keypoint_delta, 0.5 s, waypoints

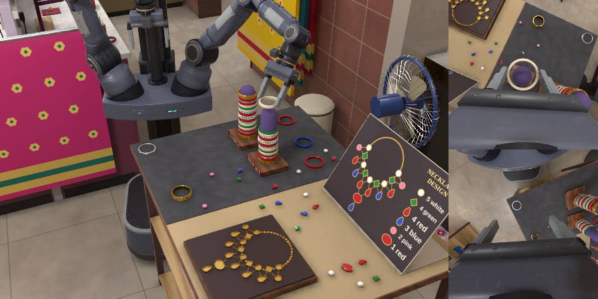R -281 690 1649, 0 100 0, 100 0 10, 110. L 133 817 1461, -42 83 -37, -66 0 75, 68. Base. Camera 1093, -1 57 82, 100 2 0

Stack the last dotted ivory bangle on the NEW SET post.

R500500500500500500500500500 L500550501503500496497500503
